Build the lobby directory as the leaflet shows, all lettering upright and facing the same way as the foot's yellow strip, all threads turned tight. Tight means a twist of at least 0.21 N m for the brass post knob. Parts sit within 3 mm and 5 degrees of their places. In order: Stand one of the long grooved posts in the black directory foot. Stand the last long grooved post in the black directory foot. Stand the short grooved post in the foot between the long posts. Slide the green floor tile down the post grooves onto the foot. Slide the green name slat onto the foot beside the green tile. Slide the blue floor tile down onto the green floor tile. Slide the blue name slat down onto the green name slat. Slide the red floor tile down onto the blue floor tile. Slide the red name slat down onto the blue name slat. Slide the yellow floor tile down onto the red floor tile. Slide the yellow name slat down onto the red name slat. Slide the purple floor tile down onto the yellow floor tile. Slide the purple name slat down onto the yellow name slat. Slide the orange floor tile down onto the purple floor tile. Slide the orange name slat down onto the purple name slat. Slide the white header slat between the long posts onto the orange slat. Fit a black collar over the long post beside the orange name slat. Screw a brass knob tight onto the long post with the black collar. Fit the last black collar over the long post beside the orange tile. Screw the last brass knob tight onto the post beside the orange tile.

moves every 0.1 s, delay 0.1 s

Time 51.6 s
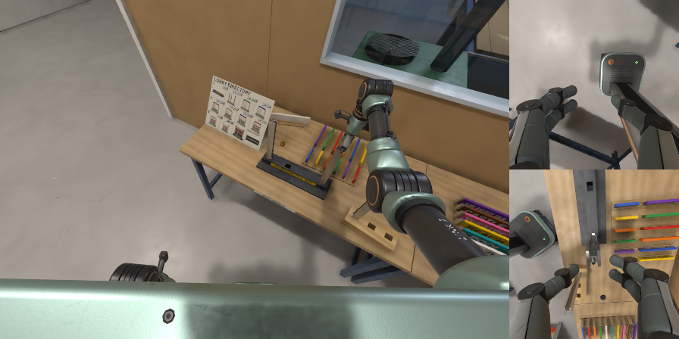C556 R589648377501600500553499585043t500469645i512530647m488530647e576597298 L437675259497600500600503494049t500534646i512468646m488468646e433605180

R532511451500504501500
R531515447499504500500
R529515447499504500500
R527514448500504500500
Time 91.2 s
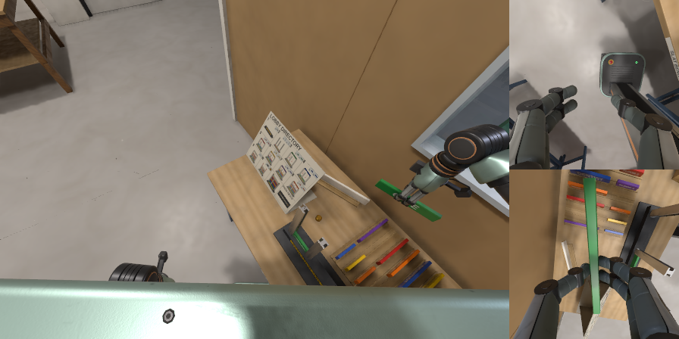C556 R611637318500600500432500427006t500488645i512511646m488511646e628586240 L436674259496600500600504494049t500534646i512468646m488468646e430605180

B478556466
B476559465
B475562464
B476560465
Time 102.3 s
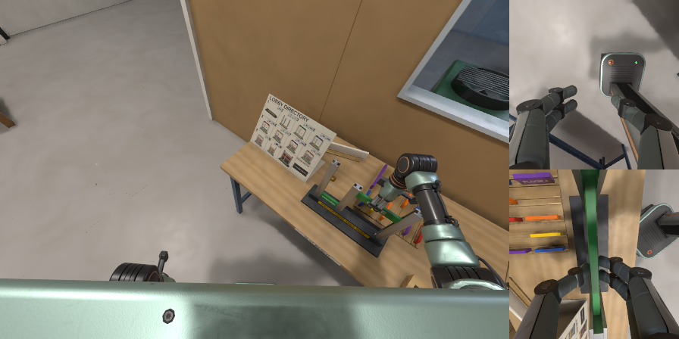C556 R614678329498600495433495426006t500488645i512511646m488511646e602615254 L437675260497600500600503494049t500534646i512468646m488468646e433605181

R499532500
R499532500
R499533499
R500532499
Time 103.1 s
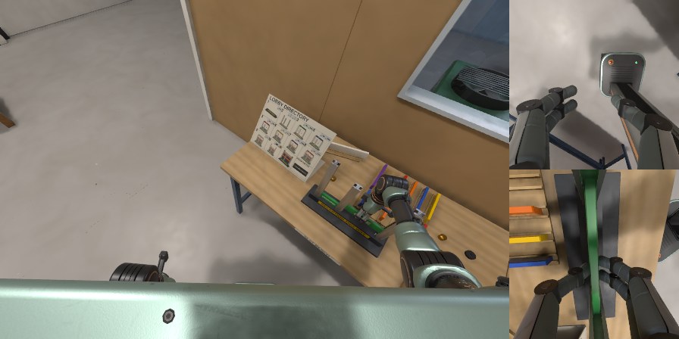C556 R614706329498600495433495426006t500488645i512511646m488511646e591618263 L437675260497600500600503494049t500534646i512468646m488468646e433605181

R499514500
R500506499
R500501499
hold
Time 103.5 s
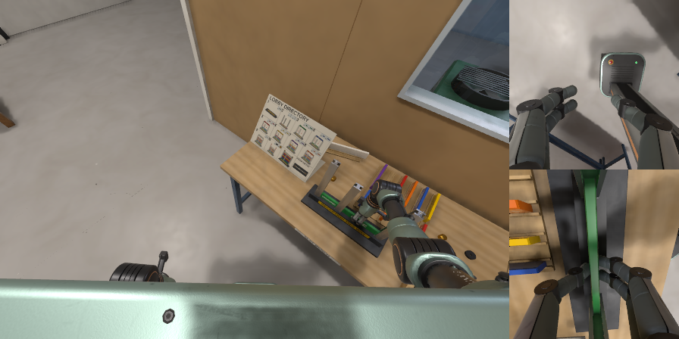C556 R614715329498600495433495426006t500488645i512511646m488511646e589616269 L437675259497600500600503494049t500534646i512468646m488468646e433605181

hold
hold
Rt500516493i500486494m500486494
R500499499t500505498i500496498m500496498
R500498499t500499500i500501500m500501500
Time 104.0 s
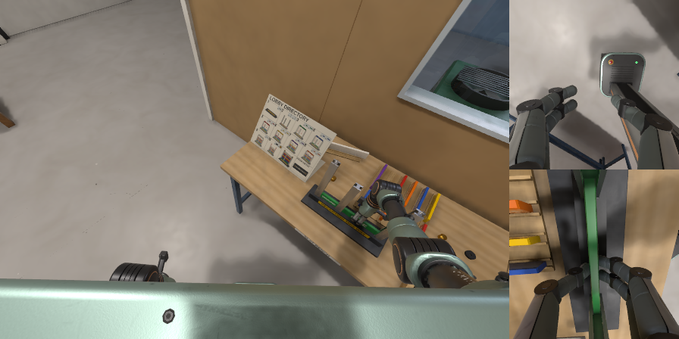C556 R614715330499600495433495426006t500488645i512511646m488511646e589616269 L437675260497600500600503494049t500534646i512468646m488468646e433605181

R500496499t500498500i500502500m500502500
R498484497t500497500i500503500m500503500
R493472492t500496500i500504500m500504500
R481477478t500491500i500508500m500508500
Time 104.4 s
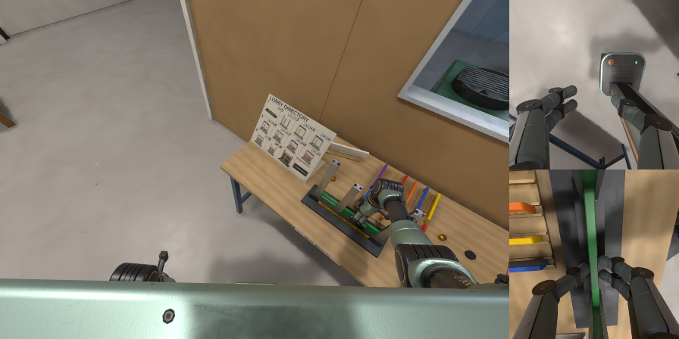C556 R613711329499600495433496426012t500485645i512514647m488514647e590617265 L437675259497600500600503494049t500534646i512468646m488468646e433605181

R469489465t500493500
R470491462501508501500
R477485467502519501500
R486480473503527500500
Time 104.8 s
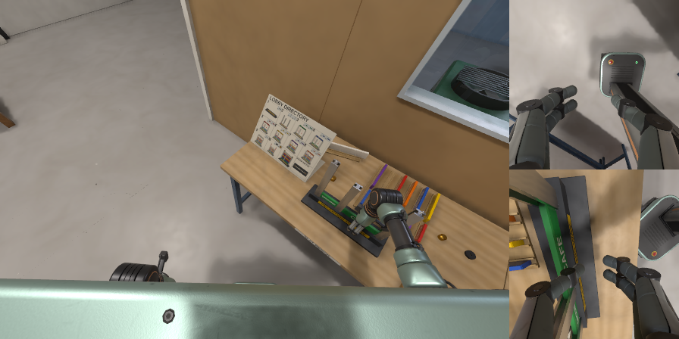C556 R602704316499600497427497432026t500478645i512521647m488521647e591623245 L437675260497600500600503494049t500534646i512468646m488468646e433605181

R493478479504531500500
R496477481504533500500
R497477482503533501500
R497477482503533501500
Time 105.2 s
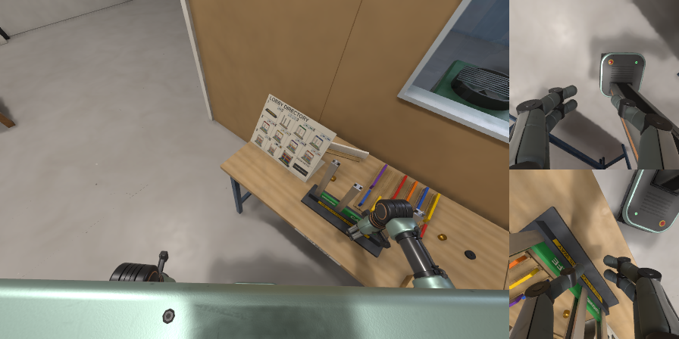C556 R599695306499600504404500473027t500477645i512522647m488522647e597620229 L437675260497600500600503494049t500534646i512468646m488468646e433605181

R497478483504533500500
R496478483504533500500
R496477482504533500500
R497477482504532500500
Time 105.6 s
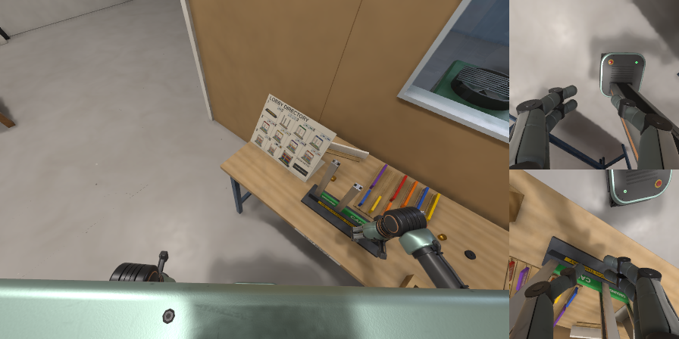C556 R598686300502600509401500516027t500477645i512522647m488522647e606612218 L437675260497600500600503494049t500534646i512468646m488468646e433605181

R497477483503533500500
R496477483503534500500
R496478483504533500500
R496478483504532500500
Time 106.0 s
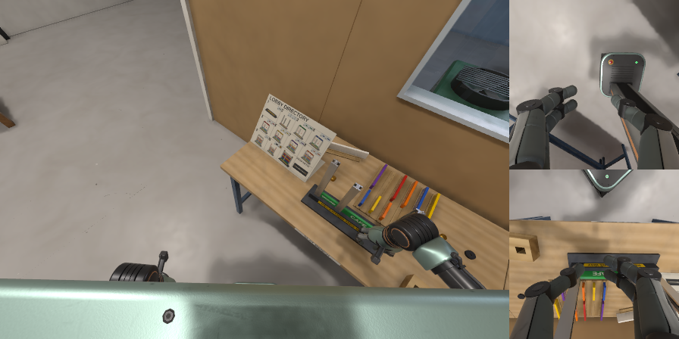C556 R597675292509599512425498566027t500477645i512522647m488522647e615601212 L437675260497600500600503494049t500534646i512468646m488468646e433605181

R496477483503532500500
R497479485503529500500
R498484488503524500500
R498490493502516500500
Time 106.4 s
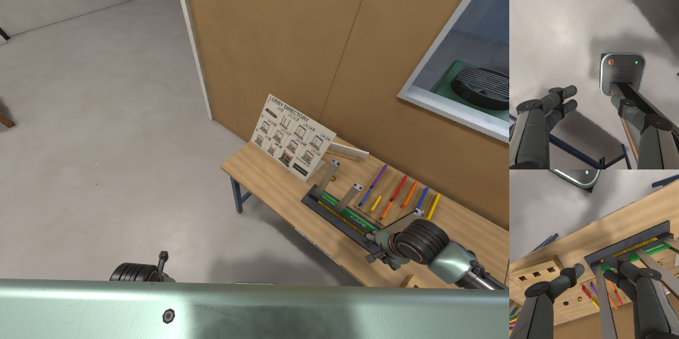C556 R596667285514598513457495590027t500477645i512522647m488522647e626587212 L437675260497600500600503494049t500534646i512468646m488468646e433605182

hold
hold
hold
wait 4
B500498502
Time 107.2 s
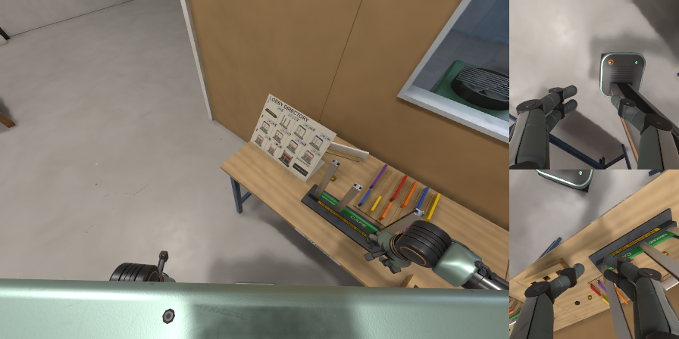C556 R595664283516598512470493595027t500477645i512522647m488522647e629582214 L437675260497600500600503494049t500534646i512468646m488468646e433605181

R499499501 B499492511
B496483524
B494473538
B493463550
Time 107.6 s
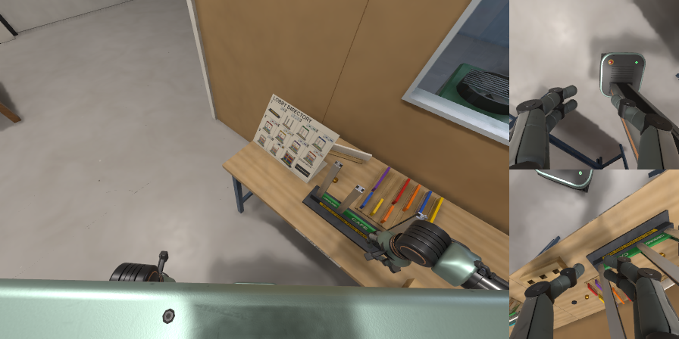C556 R596664283516598512470493595027t500477645i512522647m488522647e630583213 L438675259497600500600503494049t500534646i512468646m488468646e435605181

B493456560
B492451567
B492449571
B492449572
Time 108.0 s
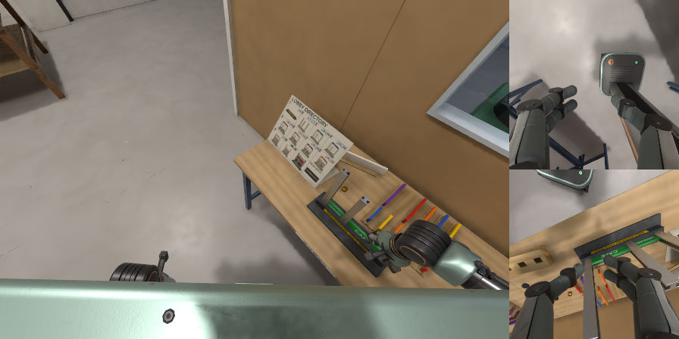C556 R595664284516598512470493595027t500477645i512522647m488522647e629583215 L437675260497600500600503494049t500534646i512468646m488468646e433605182

B493450571
R499500501 B493456563
B494461555
B494468545
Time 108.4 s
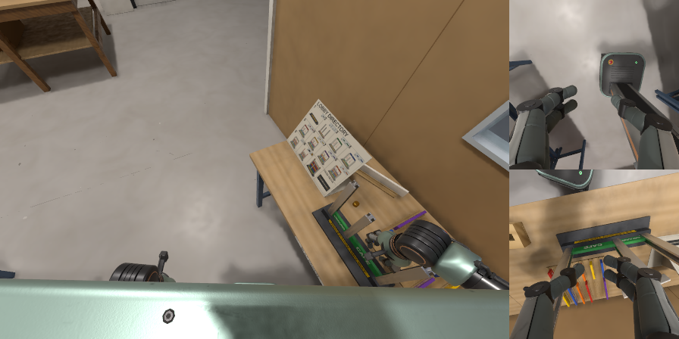C556 R595664284515598512470493595027t500477645i512522647m488522647e630583217 L437674260497600500600503494049t500534646i512468646m488468646e435605180

B496477532
B497487519
hold
hold
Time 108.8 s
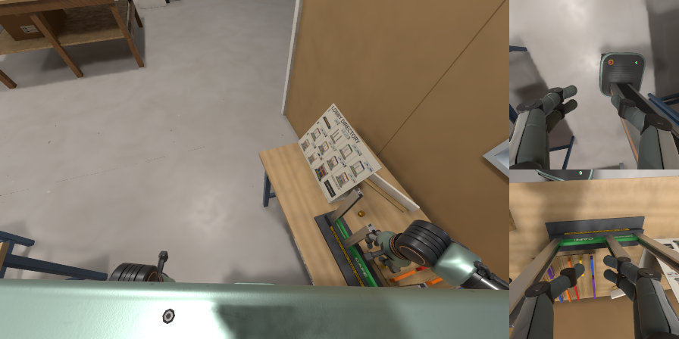C556 R594665284515598512470493595027t500477645i512522647m488522647e626583214 L436674260496600500600504494049t500534646i512468646m488468646e430605182

hold
hold
hold
hold
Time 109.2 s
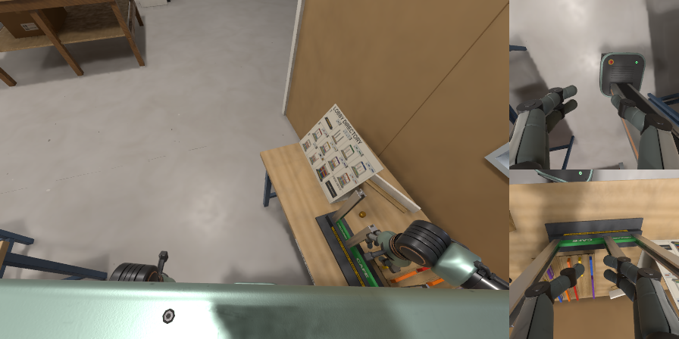C556 R596664284516598512470493595027t500477645i512522647m488522647e629583214 L437675260497600500600503494049t500534646i512468646m488468646e434605181

hold
R499499500
hold
hold
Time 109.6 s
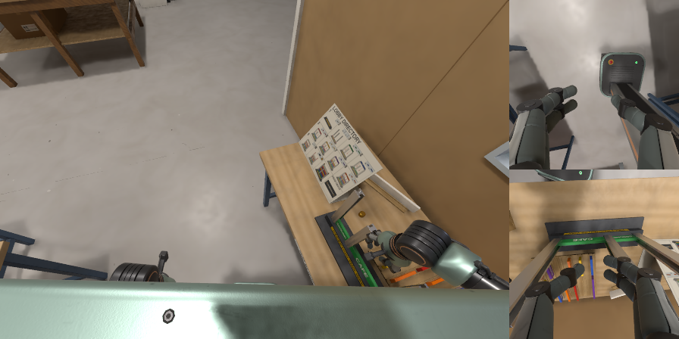C556 R595665284516598512470493595027t500477645i512522647m488522647e628583214 L437675260497600500600503494049t500534646i512468646m488468646e432605181

R504492513
R510485526
R517484537
R522488544499500501500
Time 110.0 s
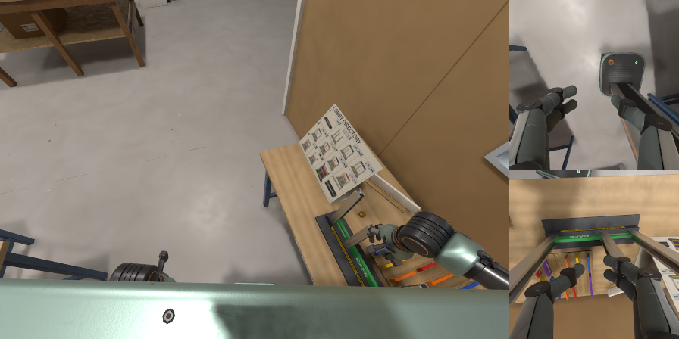C556 R598661289516598512470493595027t500477645i512522647m488522647e631581219 L437675260497600500600503494049t500534646i512468646m488468646e433605182

R528499544
R532511539499500501500
R535523532499500502500
R534531524499500502500
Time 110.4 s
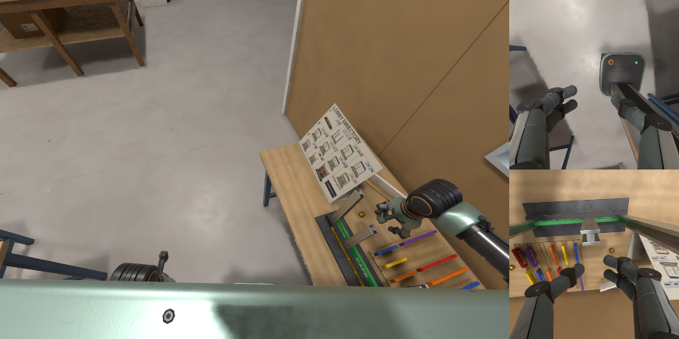C556 R610661307514599510470494595027t500477645i512522647m488522647e625593226 L437675260497600500600503494049t500534646i512468646m488468646e433605181

R532539512498500502500
R529544501498500503500
R526545489498500503500
R523547481498500502500
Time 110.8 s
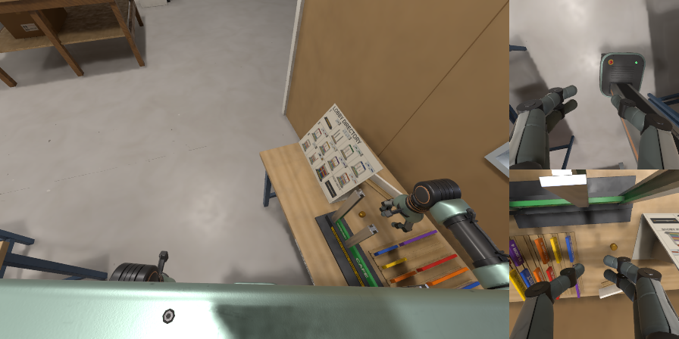C556 R622675314509599507470496595027t500477645i512522647m488522647e617604232 L437675260497600500600503494049t500534646i512468646m488468646e433605181

R520547477498500502500
R519546476498500502500
R520545477498500502500
R518541480498500503500
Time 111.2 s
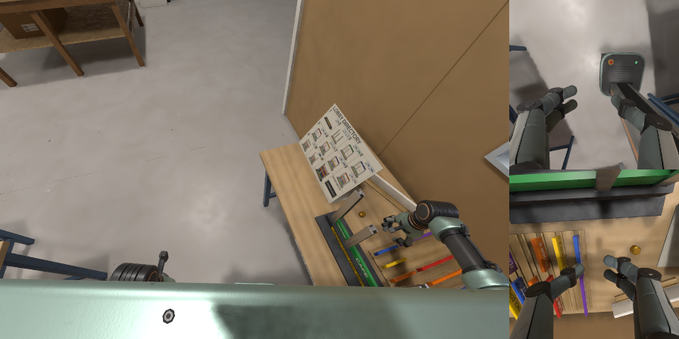C556 R633698305504600503470498596027t500477645i512522647m488522647e613609233 L437675260497600500600503494049t500534646i512468646m488468646e433605181

R514534484498500502500
R510523489499500501500
R504511494
hold
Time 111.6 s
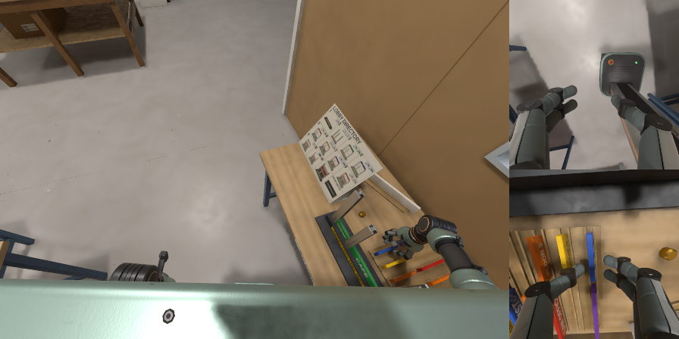C556 R640714298500600500470500595027t500477645i512522647m488522647e608612238 L437675260497600500600503494049t500534646i512468646m488468646e433605181

hold
hold
hold
R500499499
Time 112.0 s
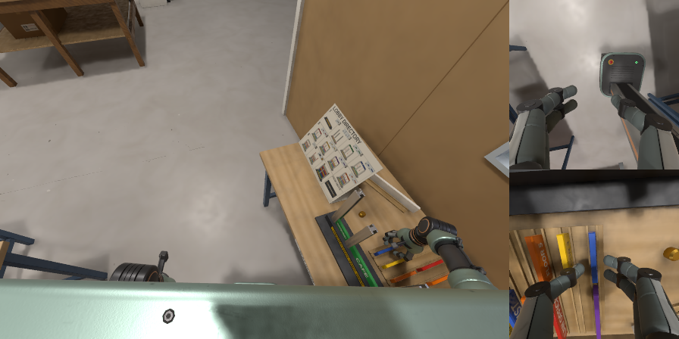C556 R640714298500600501470499596027t500477645i512522647m488522647e608613239 L437675260497600500600503494049t500534646i512468646m488468646e433605181

R500501499t500503500i500497500m500497500
R501512500t500506499i500496499m500496499
R501523501t500503500i500497500m500497500
R500524501t500506498i500495499m500495499
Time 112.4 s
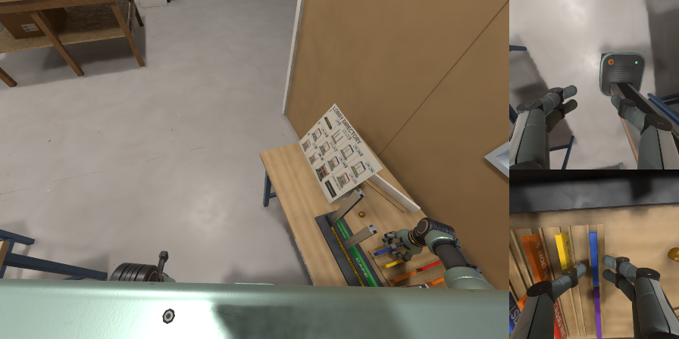C556 R641718298500600501471499596021t500481645i512519646m488519646e607613241 L437675260497600500600503494049t500534646i512468646m488468646e433605182

R499519500t500499500i500500501m500500501
R499510500
Rt500497501m500502500
Ri500501500m500501500
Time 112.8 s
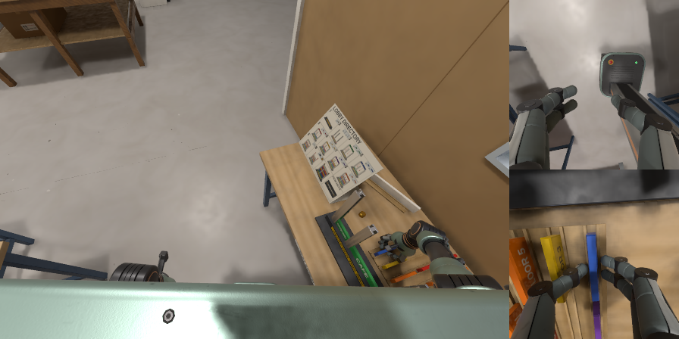C556 R641726297500600500470500596019t500481645i512518647m488518647e603615250 L437675259497600500600503494049t500534646i512468646m488468646e433605181

hold
hold
hold
R499500500t500503500i500495500m500496500
R498501500t500504500m500495500
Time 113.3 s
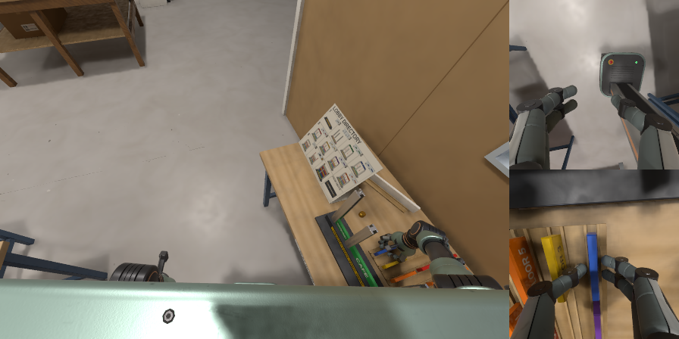C556 R641725298500600500470499596021t500480645i512519647m488519647e603615251 L437675260497600500600503494049t500534646i512468646m488468646e433605181

R498500500t500504500i500495500m500495500
Rt500504500i500494500m500495500
Rt500504500i500494500m500495500
Rt500504500i500494500m500495500
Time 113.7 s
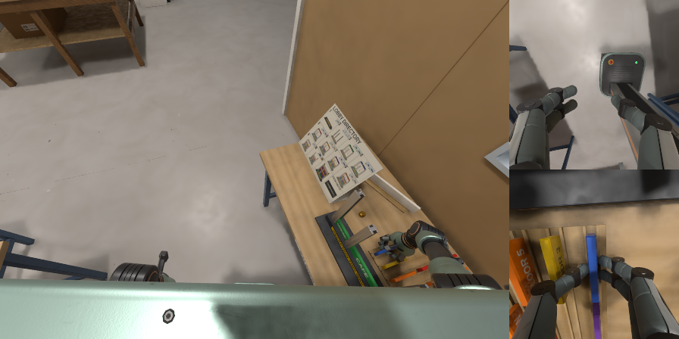C556 R640726298500600500470500596012t500484645i512513647m488514647e602615251 L437675260497600500600503494049t500534646i512468646m488468646e433605181

Rt500499500i500499500m500494500
R500497499t500509496i500492496m500493497
R500487499t500518491i500485493m500487493
R499476500500499500500t500527486i500481490m500482490
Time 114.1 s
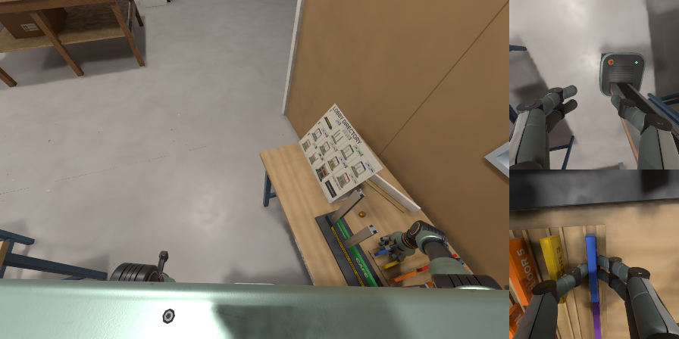C556 R641725298500600500470500596009t500484646i512510647m488510648e603615250 L437675260497600500600503494049t500534646i512468646m488468646e433605181

R496464501500495500500t500525487
R492456503500491500500i500481491
R485450506500481500500
R479447510499472500500
